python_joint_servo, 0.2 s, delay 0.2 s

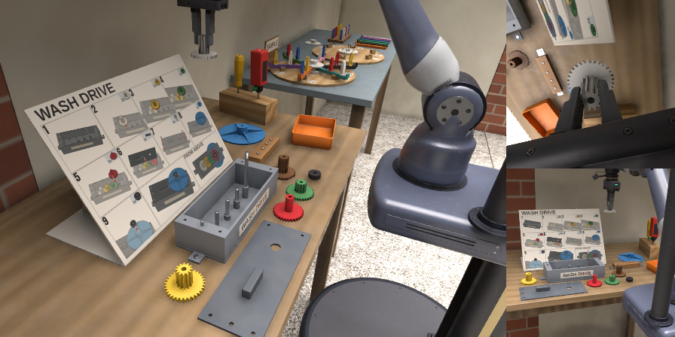R joints -4 46 37 0 97 -86, 637 44 296, 0 0 -100, 100 0 0, 22. Torso joints 496. Base. Camera 154 855 493, 33 -79 -51, -91 -41 4
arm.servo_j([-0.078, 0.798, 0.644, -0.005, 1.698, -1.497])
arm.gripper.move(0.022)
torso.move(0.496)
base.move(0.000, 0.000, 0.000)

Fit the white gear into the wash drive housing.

arm.servo_j([-0.228, 0.554, 1.111, -0.003, 1.480, -1.347])
arm.gripper.move(0.000)
